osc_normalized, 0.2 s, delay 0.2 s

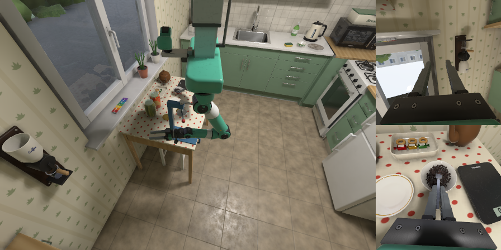R 193 -576 65, 64 -38 -66, -50 -86 1, 8. L 318 228 285, 99 8 -10, -8 100 0, 38. Base. Camera 27 908 1174, 5 -66 -75, -100 -7 0

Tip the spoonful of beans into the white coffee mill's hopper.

[-0.008, 0.001, -0.011, -0.033, -0.050, 0.004, 1.00, 0.000, 0.000, 0.000, 0.000, 0.000, 0.000, 0.06, 0.000, 0.000, 0.000]
